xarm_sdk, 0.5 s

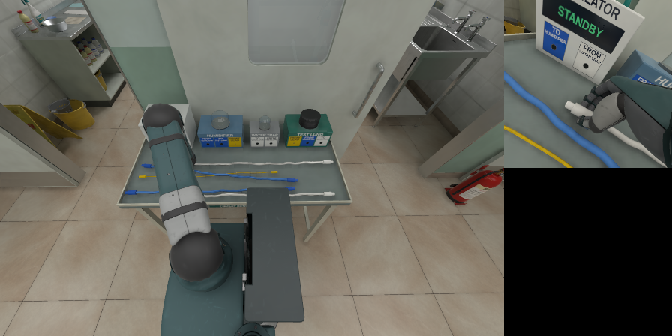R 304 -552 16, 29 -3 -96, 2 -100 4, 15, tips 15 31 124, 24 61 125, 7 61 125. Base. Head -90 54. Camera -60 100 885, 0 -58 -81, -100 0 0
arm.set_servo_cartesian([303.7, -552.2, 16.1, 177.5, -16.7, 2.0])
arm.set_gripper_position(136)
arm.move_thumb(15.1, 31.0, 123.9)
arm.move_index(24.4, 61.4, 125.1)
arm.move_middle(6.5, 61.3, 124.6)
base.move(0.0, 0.0, 0.0)
head.move(-89.9, 54.4)

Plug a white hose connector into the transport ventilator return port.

arm.set_servo_cartesian([304.6, -549.9, 36.8, 177.9, -16.6, 1.8])
arm.set_gripper_position(7)
arm.move_thumb(18.1, 56.9, 113.9)
arm.move_index(21.6, 47.5, 119.9)
arm.move_middle(5.5, 48.2, 118.8)
head.move(-89.8, 54.4)
